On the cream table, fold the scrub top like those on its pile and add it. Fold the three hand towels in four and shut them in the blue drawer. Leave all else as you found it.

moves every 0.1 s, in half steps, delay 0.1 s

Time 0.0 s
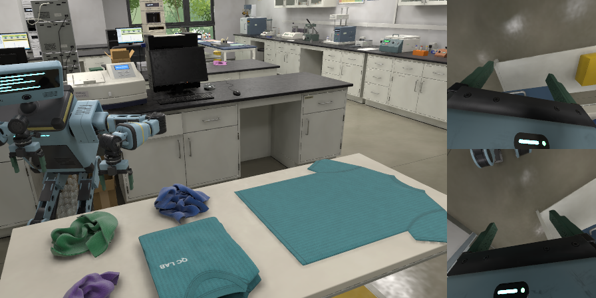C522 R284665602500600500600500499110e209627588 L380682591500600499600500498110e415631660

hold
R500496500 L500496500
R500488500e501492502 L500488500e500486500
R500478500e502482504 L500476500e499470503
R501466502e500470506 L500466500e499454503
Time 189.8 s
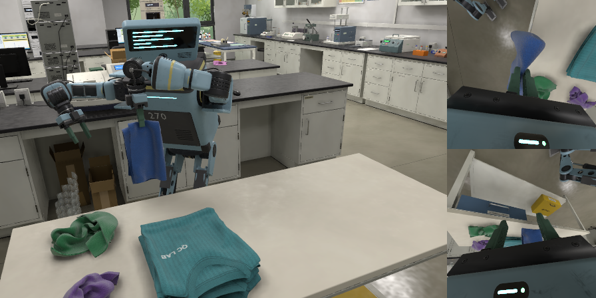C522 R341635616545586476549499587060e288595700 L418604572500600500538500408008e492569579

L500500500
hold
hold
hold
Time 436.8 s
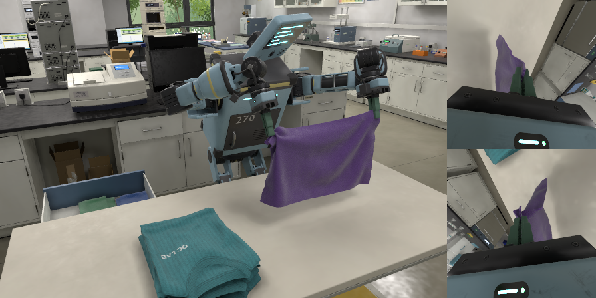C522 R536599509520591463476541588004e456577557 L635597548508591459538459417003e656580637

R530524427490500496500e536508494 L530522427490500496500
R518514454 L520516455
R506502484 L506504484
hold
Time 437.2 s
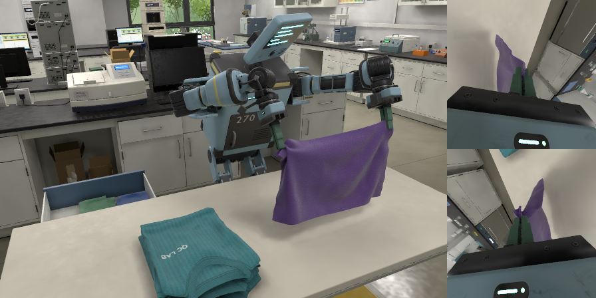C522 R541604497522589459477545586004e464578555 L640602536510589455537454419003e652581631

L499496503497500499500
hold
hold
hold
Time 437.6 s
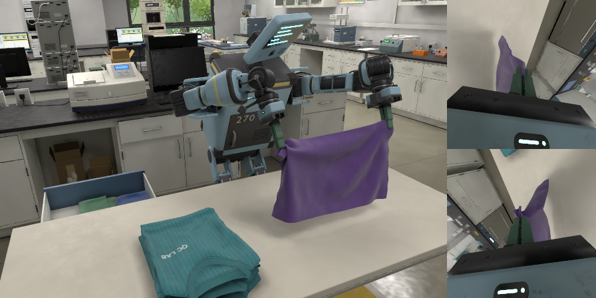C522 R541603497522588459477546586004e464578555 L640601536511588454537453420003e652581631

hold
hold
hold
hold
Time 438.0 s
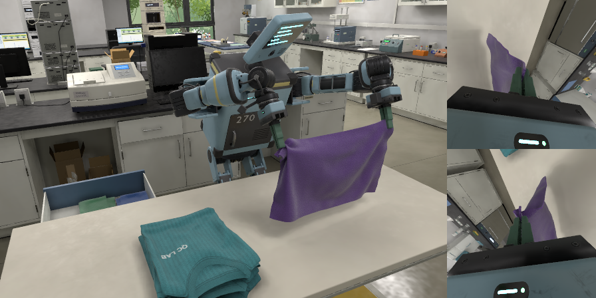C522 R541603497522588459477546586004e464578555 L640601536510588454537453420003e652581631

hold
L500500500
hold
hold
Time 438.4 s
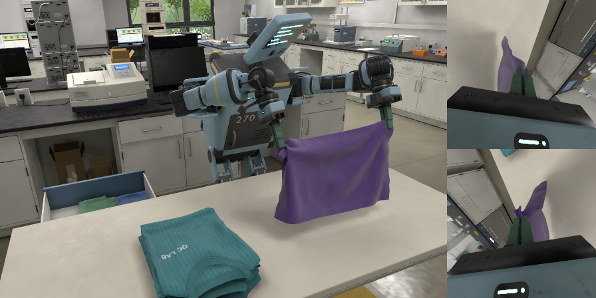C522 R541603497522588459477546586004e464578555 L640601536510588454537453420003e652581631

hold
hold
hold
hold
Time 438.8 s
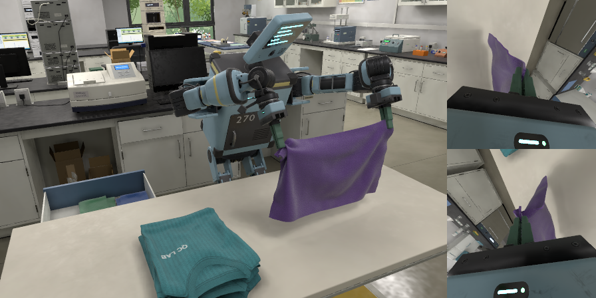C522 R541603497522588459477546586004e464578555 L640601536510588454537453420003e652581631

hold
hold
hold
hold
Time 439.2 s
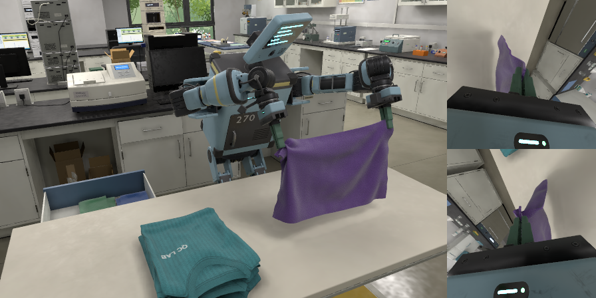C522 R541603497522588459477546586004e464578555 L640601536510588454537453420003e652581631

hold
hold
hold
hold
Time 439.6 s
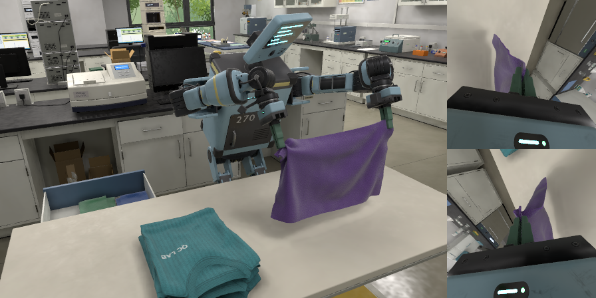C522 R541603497522588459477546586004e464578555 L640601536510588454537453420003e652581631

hold
hold
hold
hold
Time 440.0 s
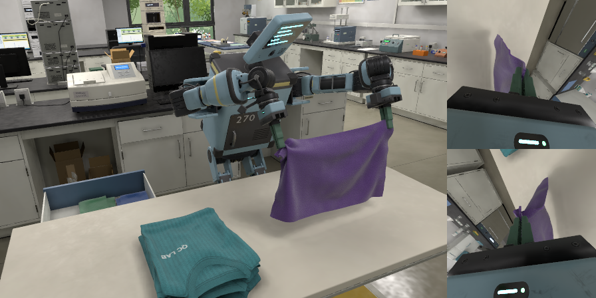C522 R541603497522588459477546586004e464578555 L640601536510588454537453420003e652581631

hold
R494542507503500503500 L498542510505500502500
R486580519509500505500 L495580524510500504500
R477580540513500505500 L486582545513502505500
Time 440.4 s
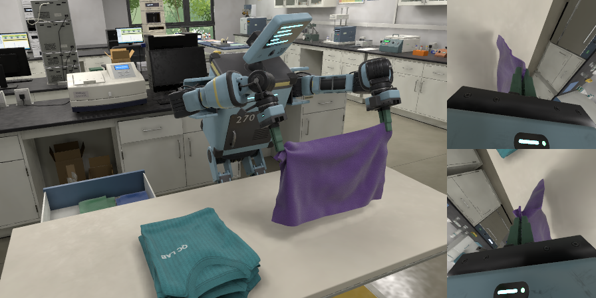C522 R540609499521590461476543587004e463580555 L640607537510589456538456418003e652582631

R471554562515500505500 L475554565513502505500
R467544577516498506500 L469542578516502506500
R467546577516498506500e457512507 L469544578516502506500
R470548569514498507500 L469548571516502506500e523518536
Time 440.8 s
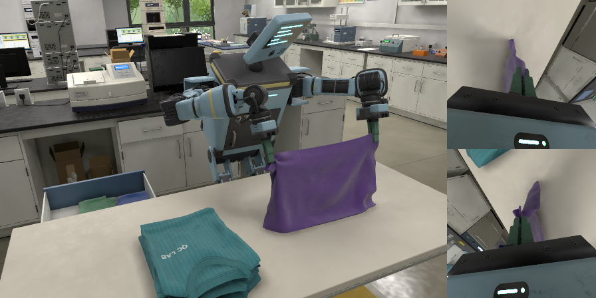C522 R534622512518594470474534591004e455587555 L635620551506593465538466414003e658590638

R472548568514500507500 L471550571515502505500e521514535
R472546568513500505500 L472544568513502505500e519514535
R471546566513498505500 L472546568513500505500
R471550566513498505500 L472548568514500507500
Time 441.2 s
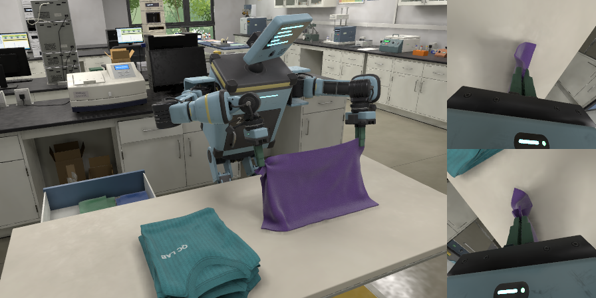C522 R528632527514597479473524593004e447590557 L629630566502596474538475411003e663593646

R472548568513500505500 L472548568513502505500
R470546573515500505500 L470546573513502505500
R466548579516498506500 L466546581516502506500
R464546580516498506500 L465544582516502506500
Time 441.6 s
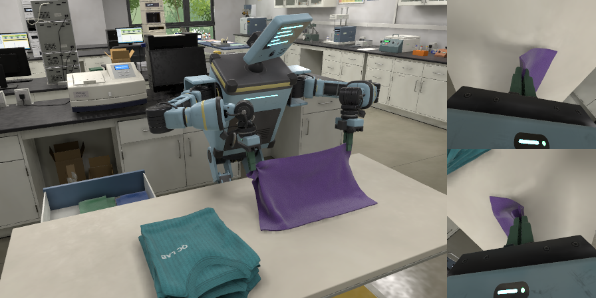C522 R522642542511599488472514595004e440595559 L622641582498598483539485409003e666598653

R466546581516500506500e475514513 L466544581516502506500e509512533
R466546581516500506500e477512512 L466546581516502508500e507510532
R469542576514498507500e479514511 L469542576514502507500
R479528548510498504500 L479526550510500504500
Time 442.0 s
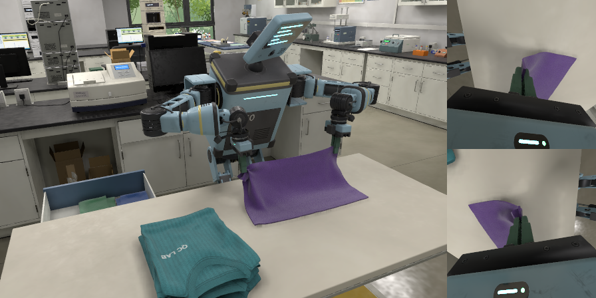C522 R514652560506600499471503596004e434598562 L615651599493600494538497407003e669601660

hold
hold
hold
hold
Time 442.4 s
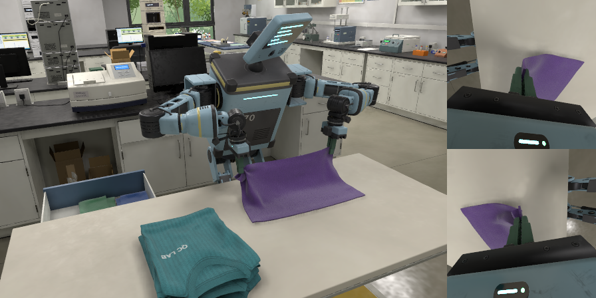C522 R513654564505600502470500595004e432600563 L613653603492600496538500407003e669603662

hold
R500500500 L500500500
hold
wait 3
R504498483501500502500 L509498479502500499500
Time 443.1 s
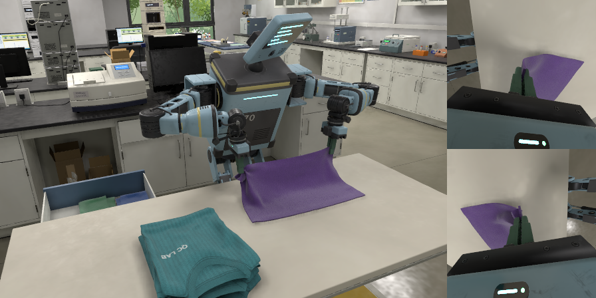C522 R513654564505600502470500595004e432600563 L613653603492600496538500407003e669603662

R510494466 L518496456503500497500
R513492458501498502500 L522494443503500497500
R512494456499498503500 L522494443502500495500
R517498452 L524498443
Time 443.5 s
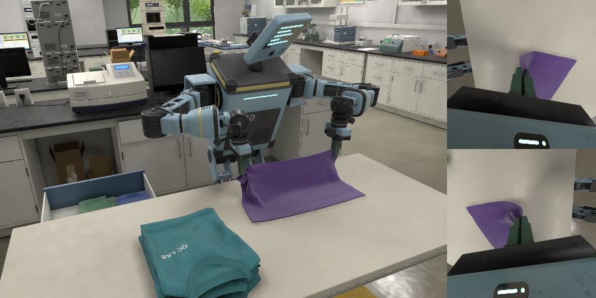C522 R514654558504600502470499595004e435599562 L616652595494600498538500407003e667603657

R521502446 L527504439
R524506443 L527508435
R524510443e531498487 L527510435e483498464
R521518450503498501500 L524518443503500501500
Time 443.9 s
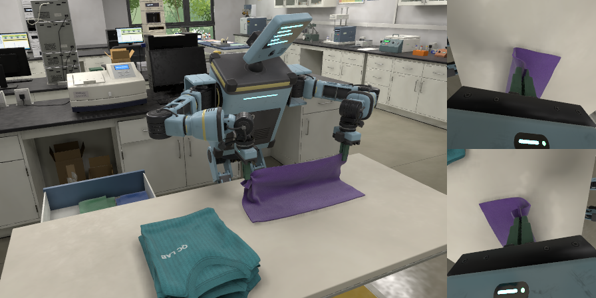C522 R518654546503600502469499595004e440600560 L622652582495600499538501407003e664603648

R519526457505498502500 L521526450506500504500
R518532460508500503500 L519532453508500503500
R516532461508500503500 L520532455508500503500
R513532469508500503500 L514532466505500502500
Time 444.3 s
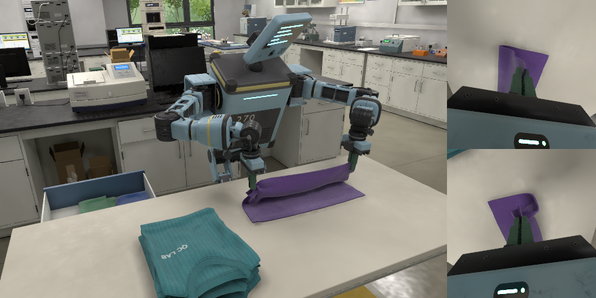C522 R523659536502600506469495595004e448602557 L626657570493600503538505408003e659605640

R510530476505500502500 L508532477505500502500
R508530482503500503500 L508530482
R506530484503500503500 L508530484504502500500
R506530484504500500500 L508530484505502502500
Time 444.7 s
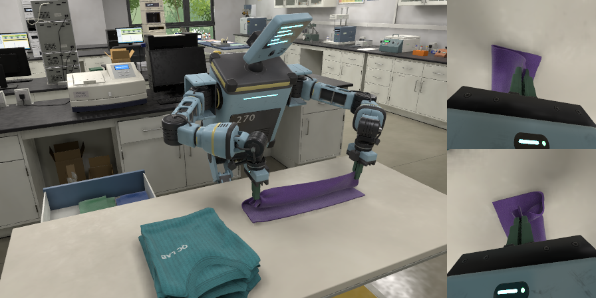C522 R525666531499599510469490594004e454605556 L629664564492599507538509408003e655608635

R506528484504500500500 L506528484
R504518490 L502518490
R501506497
hold
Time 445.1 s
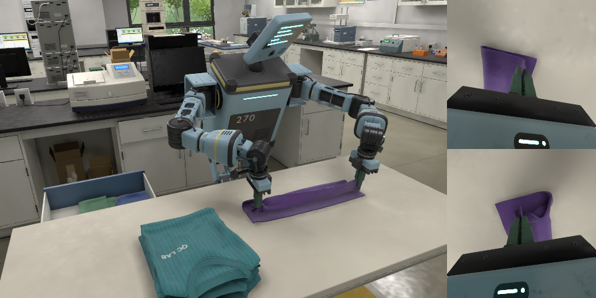C522 R526672528499599513469487594004e458608555 L630670561491599509537512408003e652610631

hold
hold
hold
hold
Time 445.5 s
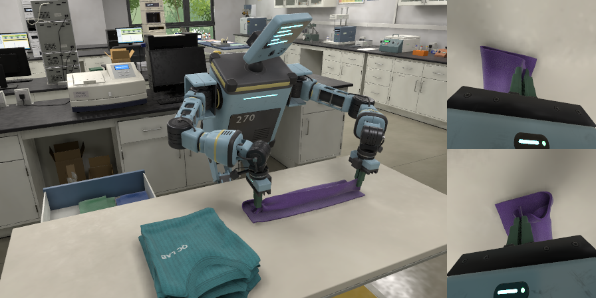C522 R526672528499599513469488594004e458608555 L630670561491599509537512408003e652610631

R502506495 L501508497503500501500
R504516488503500501500 L503518497
R506522482 L500524496
R506520484 L502524495
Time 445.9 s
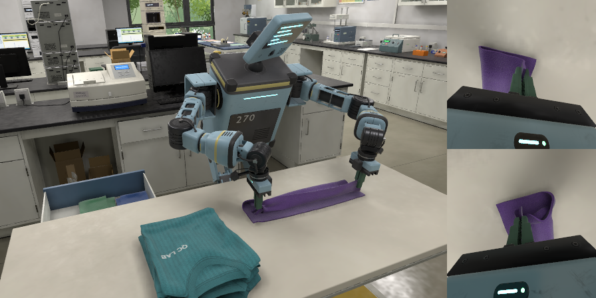C522 R526673527499599513469487594004e459609555 L630671561490599510537513408003e651611631

R505518485501500502500 L503522497503500501500
R503518486 L501520497
R502514490 L501512497
hold
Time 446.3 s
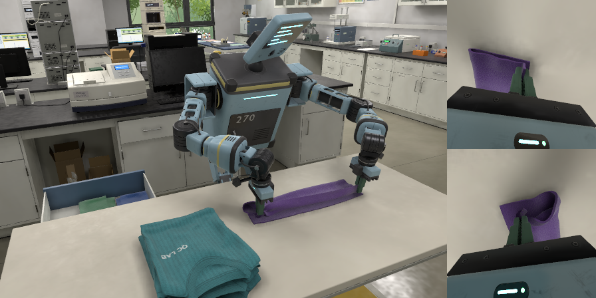C522 R527677523498599515469485594004e463610555 L631676560490599511537514408003e649613629

L500502500
hold
hold
hold
R500506496498500501540 L502498495500500500533e500490494
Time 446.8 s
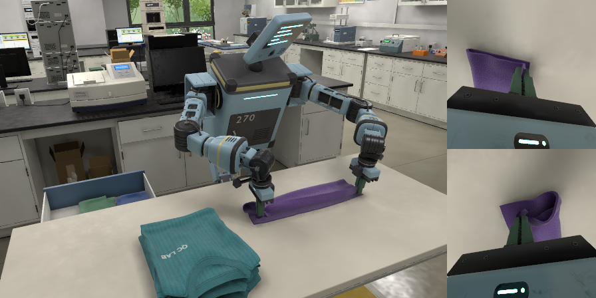C522 R528677523498599515469485594004e464610555 L631677560490599511537514408003e649614629

R503504492e506494498 L504498490
R505502491 L504498488
R503494492 L504496490
R501492493 L505492491
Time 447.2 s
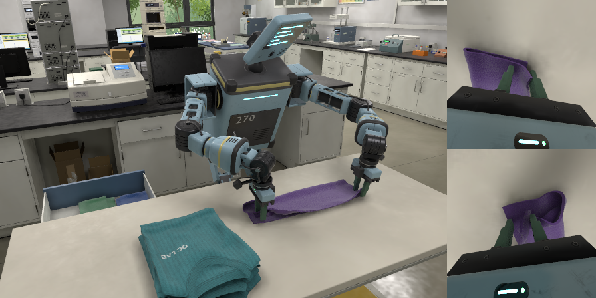C522 R528678521498599514469486594042e465610555 L631677558490599511537514408036e648613628

R501488493 L503488492
R501486493 L505488491
R500482494499502498500 L505484491
R500464500493506499500 L506464500495500493500
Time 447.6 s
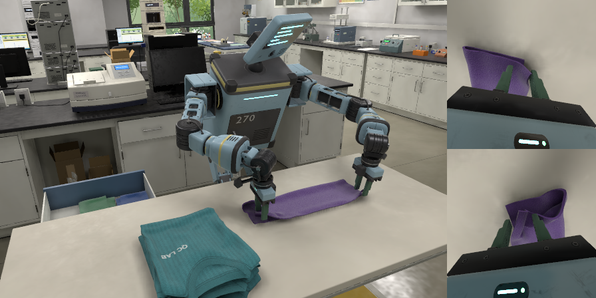C522 R528675520497599514469486594044e466609554 L632675556490599511537514408036e647612626

R500442506484510498500 L506440508488498488500
R502432510482514499500 L507428512486498486500
R503434512484516498500 L506430515486500488500
R514444518489520500500e491468499 L501444517492500492500
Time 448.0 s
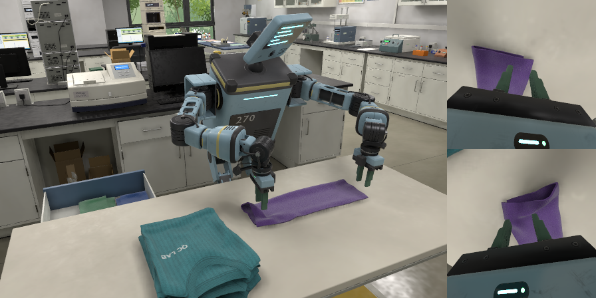C522 R529664521500600505475495597044e460604554 L634663557497600503538504408036e652606630

R524452527497526499500e507472497 L496456521
R530458531502528499500 L495462524
R531458533500528500500 L495460526
R529456533500528500500 L494460526
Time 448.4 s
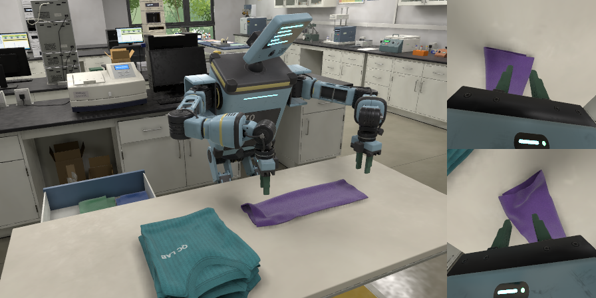C522 R533653526500600500493500600044e460598554 L633652562501600500538499408036e656602635

R529458533503528501500 L494460526e513478516
R531458533503528501500 L493460525e511476517
R527462530500526500500 L494464522
R518474518500516500500 L497476514
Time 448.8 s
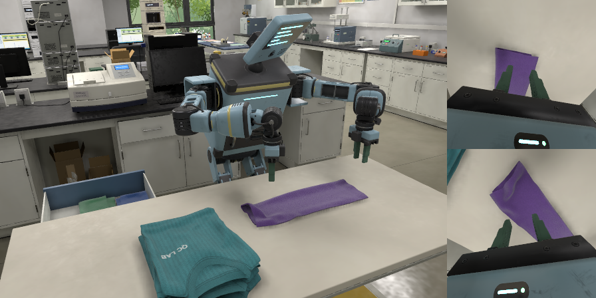C522 R540644533500600500515500599044e465594553 L632644567501600500538500408036e659597639

R503496507
R500500500
hold
R503502501499502498522
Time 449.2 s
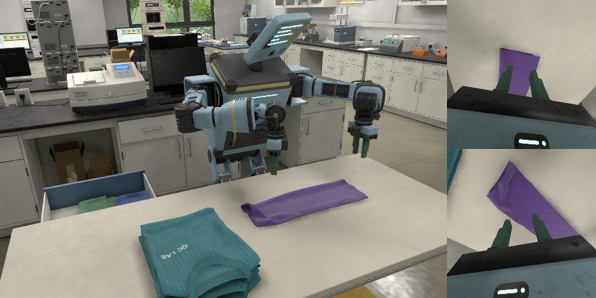C522 R542641535500600500522500598044e467593553 L632641569500600500538500408036e660596640

R516516506500516500500
R527532513500528500500
R535540516500534500500
R535538516500534500500
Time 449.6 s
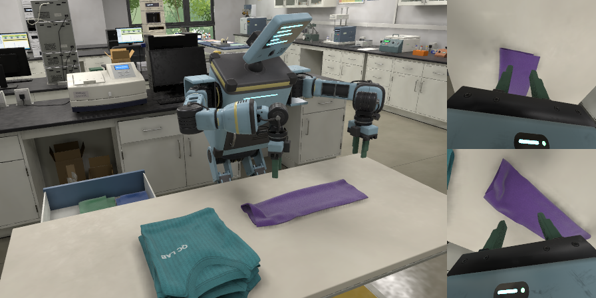C522 R545644537500600500532500595066e469594553 L632641569500600500538500408036e660596640

R535538516502534499500
R535538516502534499500e529512501
R535538516500534500500
R535536516500534500500
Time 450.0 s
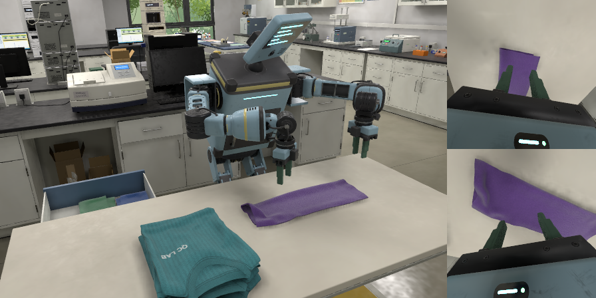C522 R553653540500600500556500583066e476598553 L632641569500600500538500408036e660596640

R535536516500534500500
R535540516500534500500
R537540515500534500500
R532536515499532498500
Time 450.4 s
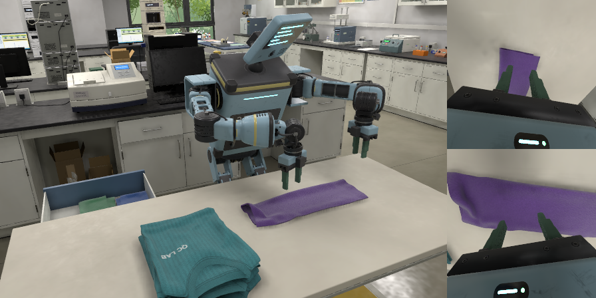C522 R560661544500600500575500566066e484603554 L632641569500600500538500408036e660596640

R519520509499520498500
hold
R502500499
hold
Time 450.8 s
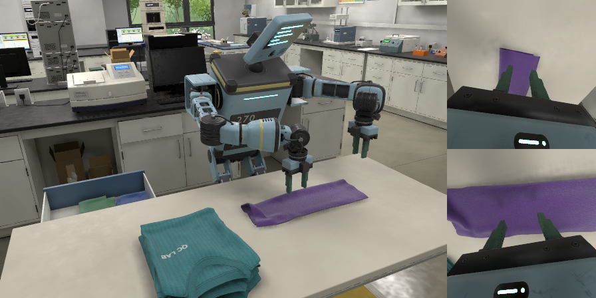C522 R565666545500600500585500553066e488606555 L632641569500600500538500408036e660596640

R503504501500502500500 L500500500
R508522503500510500500
R516544506502518499500
R521556509502522499500
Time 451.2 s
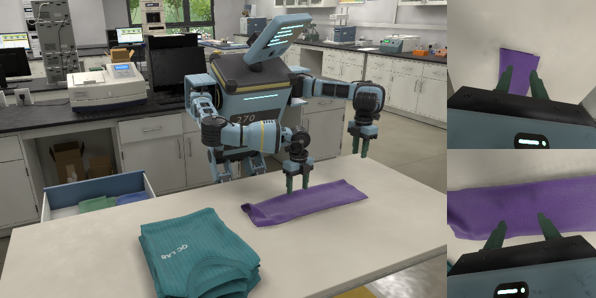C522 R566669546500600500587500549066e489607555 L632641569500600500538500408036e660596640

R520552507500522500500
R513538505500514500500e516514508
R503524503
R500516500
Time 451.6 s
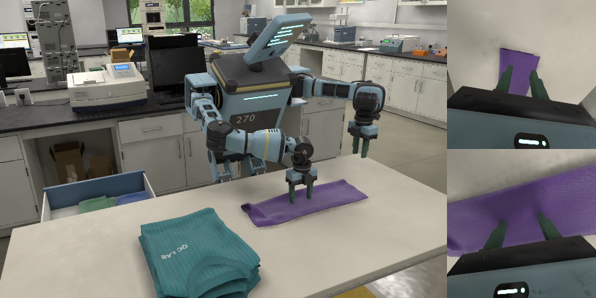C522 R569679547500600500593500537066e493612558 L632640569500600500538500408036e660596640

R498516501
hold
hold
R500510500501500502492
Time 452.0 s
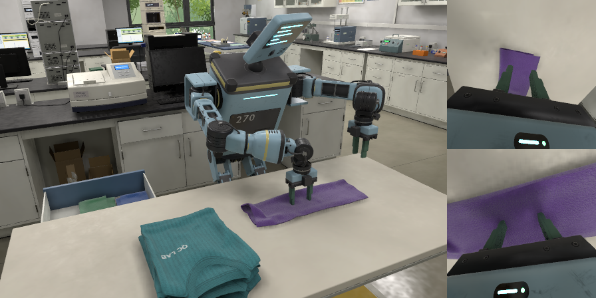C522 R569680547501600500593500537066e493613558 L632641569500600500538500408036e660596640

hold
hold
hold
R498510501500498500492
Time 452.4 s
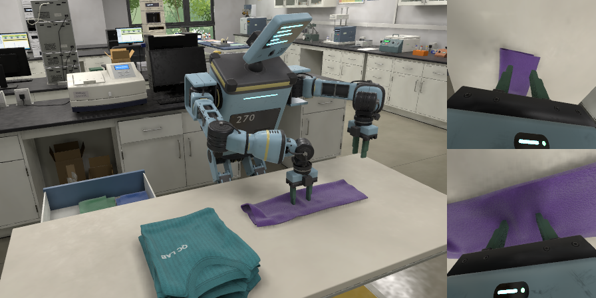C522 R570680547500600500593500537058e494613558 L631641569500600500538500408036e660596640

hold
R497510499502500499492
hold
R498510501500500500492
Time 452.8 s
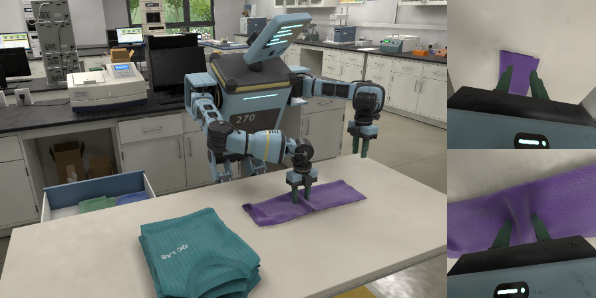C522 R570680547500600500593500538043e494613558 L632641569500600500538500408036e660596640

hold
R498510501500500500492
hold
R497510499503500501492
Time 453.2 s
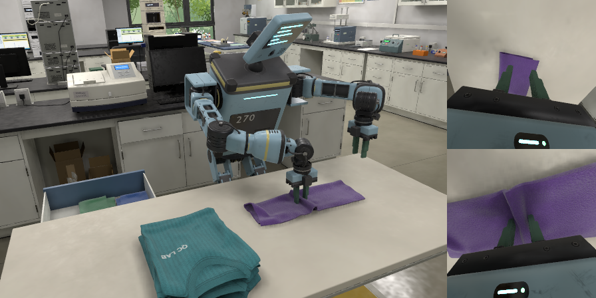C522 R570680547500600499593500538028e494613558 L632641569500600500538500408036e660596640

hold
R498510501500500500492
hold
R498508501500498500494
